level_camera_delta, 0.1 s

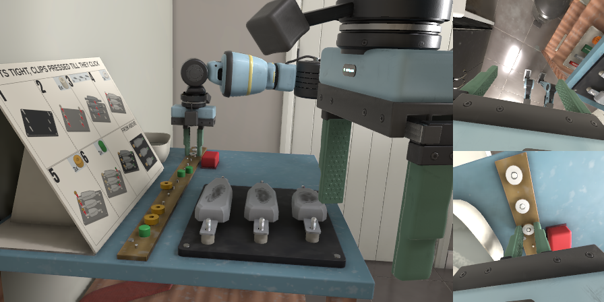R -80 279 1049, 0 100 1, 100 0 -9, 21. L 106 120 277, 0 100 0, -16 0 99, 110. Base. Camera 303, 1 25 97, 100 -3 0

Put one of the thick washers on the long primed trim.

R500493500500500500479 L500500500
